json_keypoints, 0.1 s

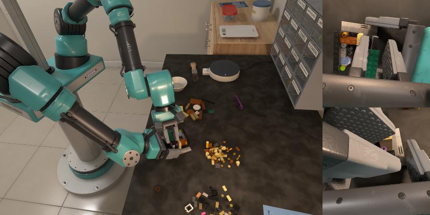R 745 -99 23, 62 66 -43, 73 -69 0, 80. L 747 -103 64, 35 -34 -87, -70 -71 0, 23. Camera 975 -511 635, -39 62 -68, 88 48 -7
{"right": {"points": [670.5, -177.7, 73.7, 708.9, -64.5, 22.8, 781.2, -133.1, 22.3]}, "left": {"points": [704.9, -61.7, 169.1, 731.5, -118.3, 64.4, 761.9, -87.3, 64.4]}}

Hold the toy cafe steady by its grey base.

{"right": {"points": [670.8, -177.7, 73.0, 710.8, -66.1, 22.2, 779.4, -131.3, 21.2]}, "left": {"points": [705.1, -61.8, 169.1, 731.5, -118.4, 64.4, 761.9, -87.4, 64.3]}}
